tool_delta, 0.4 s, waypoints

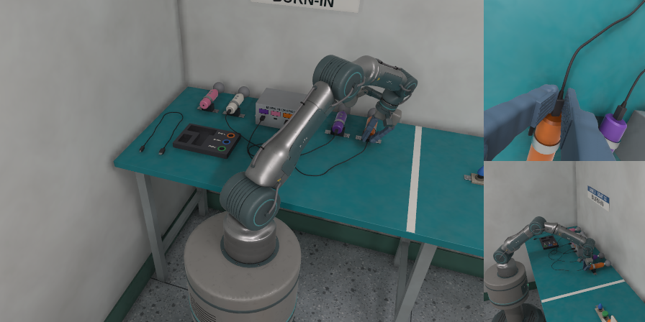R 453 894 1298, -28 95 9, -90 -30 32, 10. Base. Camera 1724, -1 61 79, 100 1 0

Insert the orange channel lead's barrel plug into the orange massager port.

R500502498500500500511 B500500500
